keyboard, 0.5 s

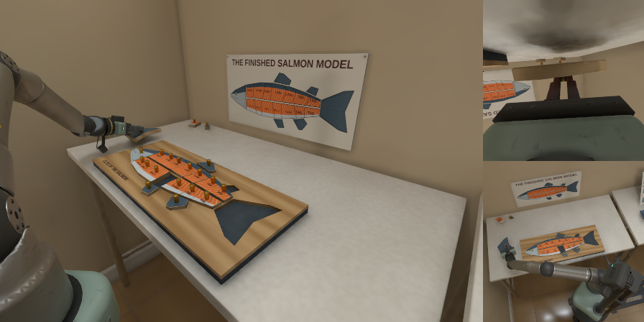R -444 289 987, 52 29 80, -84 0 55, 12. Base. Camera 1172, -1 42 91, 100 2 0

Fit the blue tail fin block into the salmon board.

> d76 r1 w56 q3 x12
